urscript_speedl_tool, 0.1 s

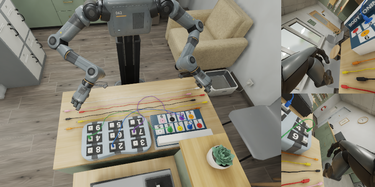R -337 797 425, -42 90 -13, -32 -28 -91, 9, tips 18 28 107, 26 65 109, 6 44 75, -13 40 67. L 435 805 562, 42 91 -2, -60 29 75, 10, tips 17 -28 108, 26 -65 109, 6 -44 75, -13 -40 67. Base. Camera 945, 2 84 54, 100 -3 0

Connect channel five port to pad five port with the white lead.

speedl(in_tool([-0.123, -0.147, 0.141, -0.26, -0.73, -0.57]), a=5) # right
rq_move(230) # right
set_thumb([0.000, 0.000, 0.000]) # right
set_index([0.000, 0.000, 0.000]) # right
set_middle([0.000, 0.000, 0.000]) # right
set_ring([0.000, 0.000, 0.000]) # right
speedl(in_tool([-0.137, 0.138, 0.120, 0.35, -0.77, 0.73]), a=5) # left
rq_move(229) # left
set_thumb([0.000, 0.000, 0.000]) # left
set_index([0.000, 0.000, 0.000]) # left
set_middle([0.000, 0.000, 0.000]) # left
set_ring([0.000, 0.000, 0.000]) # left
set_base([0.000, 0.000, 0.00])
